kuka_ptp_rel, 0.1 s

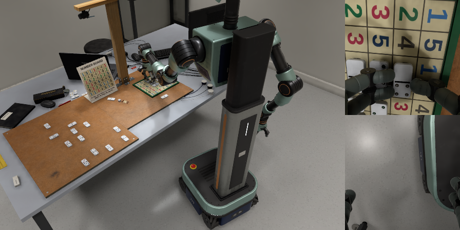R joints -46 10 78 14 -31 -89, 3 -310 447, 0 0 -100, 9 100 0, 126, tips 0 -75 146, 12 74 147, -12 74 147. L joints 36 -2 65 -1 -106 -163, 582 214 764, -8 -2 -100, 96 28 -8, 18, tips 0 18 130, 12 -17 131, -12 -17 131. Torso joints 656. Base. Camera -918 808 1793, 68 -35 -64, -47 -88 -3

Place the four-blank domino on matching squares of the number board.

L: PTP_REL {A1 0.12, A2 -0.02, A3 -0.03, A4 -0.01, A5 -0.10, A6 0.01}
L: GRIP(21.8)
L: SET_thumb({thumb_x 0.0, thumb_y 1.6, thumb_z -0.3})
L: SET_index({index_x 0.0, index_y -1.9, index_z 0.0})
L: SET_middle({middle_x 0.0, middle_y -1.9, middle_z 0.0})
